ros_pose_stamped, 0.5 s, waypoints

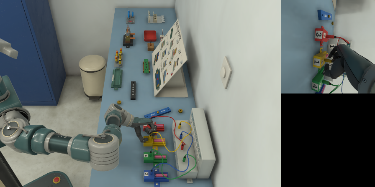R 558 -310 41, 10 -73 -68, 99 12 2, 13, tips 17 27 107, 17 67 108, 7 43 70, -10 40 62, -21 39 59. Base. Camera 99 -890 1040, 41 60 -69, 83 -56 1
pose: {position: {x: 0.5580, y: -0.3098, z: 0.0414}, orientation: {x: 0.609, y: 0.685, z: -0.260, w: 0.305}}
gripper: {position: 0.0133}
thumb: {thumb_x: 0.0174, thumb_y: 0.0268, thumb_z: 0.1069}
index: {index_x: 0.0173, index_y: 0.0667, index_z: 0.1077}
middle: {middle_x: 0.0067, middle_y: 0.0435, middle_z: 0.0697}
ring: {ring_x: -0.0097, ring_y: 0.0399, ring_z: 0.0623}
little: {little_x: -0.0215, little_y: 0.0392, little_z: 0.0586}
base: {forward: 0.0000, left: 0.0000, turn_left: 0.000}

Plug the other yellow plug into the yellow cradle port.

pose: {position: {x: 0.5565, y: -0.2976, z: 0.0547}, orientation: {x: 0.608, y: 0.685, z: -0.261, w: 0.305}}
gripper: {position: 0.0126}
thumb: {thumb_x: 0.0174, thumb_y: 0.0270, thumb_z: 0.1060}
index: {index_x: 0.0176, index_y: 0.0663, index_z: 0.1074}
middle: {middle_x: 0.0060, middle_y: 0.0442, middle_z: 0.0775}
ring: {ring_x: -0.0097, ring_y: 0.0399, ring_z: 0.0656}
little: {little_x: -0.0210, little_y: 0.0394, little_z: 0.0599}
base: {forward: 0.0002, left: -0.0002, turn_left: -0.001}
